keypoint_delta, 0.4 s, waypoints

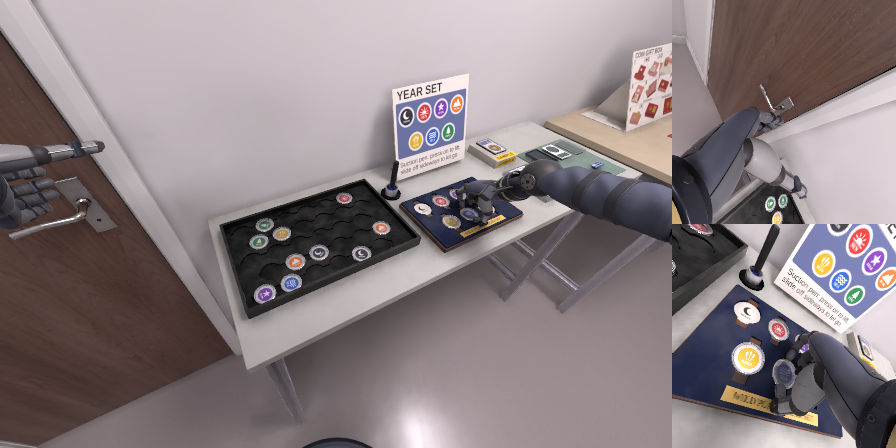R 358 526 542, 0 100 1, -33 0 95, 26, tips 16 19 107, 17 75 108, 7 45 63, -10 43 56, -22 42 51. L -364 210 317, 17 37 91, 91 -40 -1, 96, tips 15 12 123, 21 -106 124, 4 -106 125, -13 -107 122, -28 -104 102. Camera 1423, 0 72 70, 100 0 0

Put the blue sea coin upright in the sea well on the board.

R500500500501499496498500504t499497501i500503500m500500500r500500501l500500500 L498500500503499499503499502
